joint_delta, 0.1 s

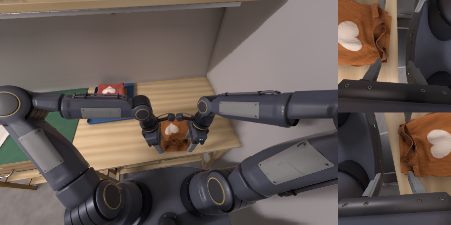R joints -4 7 11 133 -4 53 -65, 253 -123 901, -20 26 -95, 97 -7 -22, 58. L joints 19 46 71 122 -42 64 -13, 264 3 901, -23 -23 -95, -97 8 22, 59. Torso joints 448. Base. Head -7 54. Camera 44 -9 1451, 58 -7 -81, -12 -99 0

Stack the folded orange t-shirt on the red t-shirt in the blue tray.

R511526490450489505484497 L494509484449482527467497 B500500500
